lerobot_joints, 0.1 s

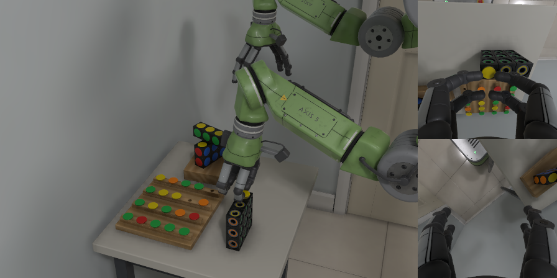R joints 9 -26 85 54 120 148 61, 460 -260 966, 0 0 -100, 65 76 0, 126, tips 18 -74 147, 18 74 147, -18 74 147, -18 -74 147. L joints -14 -31 51 91 41 -129 -33, 409 138 871, 14 6 -99, 4 100 6, 17, tips 18 18 130, 18 -15 130, -18 -11 129, -18 10 129. Torso joints 753. Base. Camera 156 949 1518, 31 -80 -52, -94 -35 -2
{"right_j1.pos": 9.4, "right_j2.pos": -26.3, "right_j3.pos": 85.3, "right_j4.pos": 54.0, "right_j5.pos": 119.6, "right_j6.pos": 148.3, "right_j7.pos": 61.1, "right_grip.pos": 100, "right_thumb_x.pos": 18.4, "right_thumb_y.pos": -73.8, "right_thumb_z.pos": 146.7, "right_index_x.pos": 18.4, "right_index_y.pos": 73.7, "right_index_z.pos": 146.7, "right_middle_x.pos": -18.4, "right_middle_y.pos": 73.7, "right_middle_z.pos": 146.7, "right_ring_x.pos": -18.4, "right_ring_y.pos": -73.7, "right_ring_z.pos": 146.7, "left_j1.pos": -14.3, "left_j2.pos": -31.3, "left_j3.pos": 50.6, "left_j4.pos": 91.0, "left_j5.pos": 41.1, "left_j6.pos": -129.2, "left_j7.pos": -33.3, "left_grip.pos": 13, "left_thumb_x.pos": 18.4, "left_thumb_y.pos": 18.0, "left_thumb_z.pos": 130.3, "left_index_x.pos": 18.4, "left_index_y.pos": -14.9, "left_index_z.pos": 130.4, "left_middle_x.pos": -18.4, "left_middle_y.pos": -10.8, "left_middle_z.pos": 128.8, "left_ring_x.pos": -18.4, "left_ring_y.pos": 9.8, "left_ring_z.pos": 129.0, "t1.pos": 752.9, "forward.pos": 0.0, "left.pos": 0.0, "turn_left.pos": 0.0}

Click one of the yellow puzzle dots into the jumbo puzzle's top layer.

{"right_j1.pos": 9.3, "right_j2.pos": -26.3, "right_j3.pos": 85.3, "right_j4.pos": 54.0, "right_j5.pos": 119.6, "right_j6.pos": 148.3, "right_j7.pos": 61.1, "right_grip.pos": 100, "right_thumb_x.pos": 18.4, "right_thumb_y.pos": -73.8, "right_thumb_z.pos": 146.7, "right_index_x.pos": 18.4, "right_index_y.pos": 73.6, "right_index_z.pos": 146.7, "right_middle_x.pos": -18.4, "right_middle_y.pos": 73.6, "right_middle_z.pos": 146.7, "right_ring_x.pos": -18.4, "right_ring_y.pos": -73.6, "right_ring_z.pos": 146.7, "left_j1.pos": -14.3, "left_j2.pos": -31.4, "left_j3.pos": 50.5, "left_j4.pos": 91.1, "left_j5.pos": 41.0, "left_j6.pos": -129.1, "left_j7.pos": -33.3, "left_grip.pos": 12, "left_thumb_x.pos": 18.4, "left_thumb_y.pos": 19.0, "left_thumb_z.pos": 130.3, "left_index_x.pos": 18.4, "left_index_y.pos": -13.9, "left_index_z.pos": 130.4, "left_middle_x.pos": -18.4, "left_middle_y.pos": -11.0, "left_middle_z.pos": 128.7, "left_ring_x.pos": -18.4, "left_ring_y.pos": 9.9, "left_ring_z.pos": 128.9, "t1.pos": 752.9, "forward.pos": 0.0, "left.pos": 0.0, "turn_left.pos": 0.0}
